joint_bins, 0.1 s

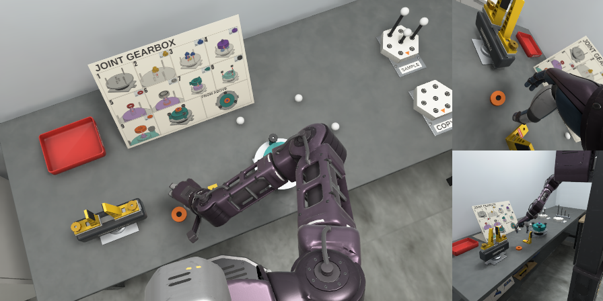R joints 58 25 -122 105 0 -53 91, 355 8 124, 0 0 -100, 82 58 0, 57, tips 12 5 104, 20 74 105, 5 74 105, -8 34 55, -18 33 50. Torso joints 927. Base. Camera 111 -36 1207, 31 -9 -95, -28 -96 0

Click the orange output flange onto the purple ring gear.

122 121 128 115 125 133 131 179 128 128 128 128 128 128 128 128 128 128 128 128 128 128 128 128 128 128 128
